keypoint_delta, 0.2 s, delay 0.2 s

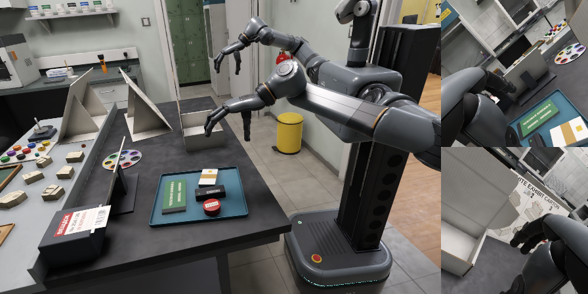R 13 252 1181, -20 98 -2, -98 -20 -7, 73, tips 17 2 124, 28 91 125, 6 92 125, -17 92 121. L -3 313 646, -35 94 -3, 94 35 6, 96, tips 17 13 122, 29 -106 123, 6 -107 125, -18 -107 121. Base. Camera 500, -4 48 87, 100 8 0

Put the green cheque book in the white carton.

R500500499495500499504502500t500500500i500500500m500500500r500500500 L501500499499500499499500500t500500500m500500500r500500500 B500500450
